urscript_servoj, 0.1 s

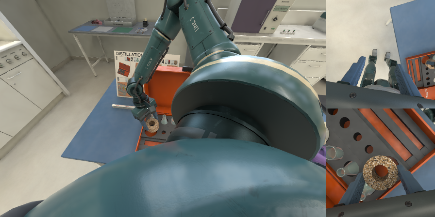R joints -58 138 18 120 -69 47 48, 299 -280 93, -30 1 -95, 4 100 0, 65. L joints 126 34 -89 109 -60 99 -103, 360 104 434, 9 1 -100, 0 -100 -1, 60. Torso joints 497. Base. Head -55 50. Camera 74 -63 570, 37 -53 -77, -82 -57 0
servoj([-1.0090, 2.4067, 0.3174, 2.0891, -1.1979, 0.8198, 0.8434]) # right
rq_move(104) # right
servoj([2.2031, 0.5961, -1.5574, 1.9051, -1.0396, 1.7236, -1.7941]) # left
rq_move(115) # left
set_torso([0.497])
set_base([0.000, 0.000, 0.0000])
set_head([-0.9586, 0.8719])

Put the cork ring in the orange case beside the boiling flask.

servoj([-1.0488, 2.4197, 0.3173, 2.0727, -1.2158, 0.7894, 0.8537]) # right
rq_move(114) # right
